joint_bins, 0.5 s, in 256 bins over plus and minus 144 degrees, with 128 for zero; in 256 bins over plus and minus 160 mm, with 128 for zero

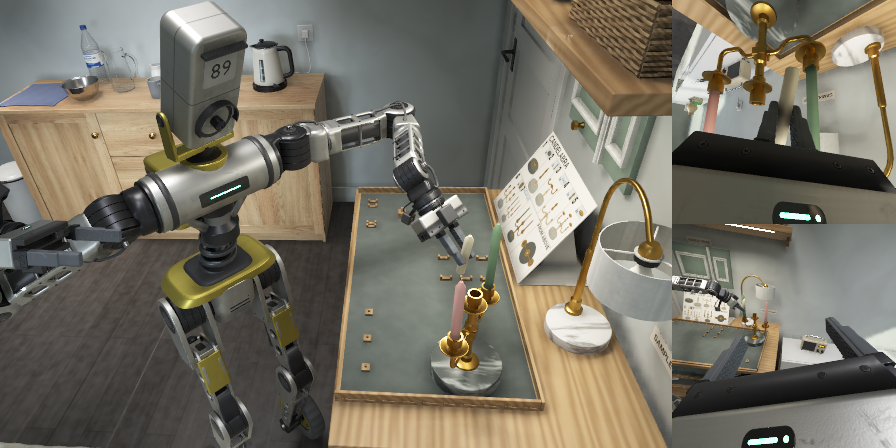R joints -40 54 95 135 -40 62 -41, 260 -297 521, 69 72 -7, 69 -63 36, 110. L joints 90 78 -89 123 52 -61 47, 502 329 286, 73 4 -68, 8 99 15, 18. Torso joints 470. Base. Camera 992 -391 983, -64 50 -58, 64 76 -6

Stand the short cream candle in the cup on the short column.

128 128 128 128 128 128 128 255 126 119 129 123 117 132 142 0 128 128 128 128
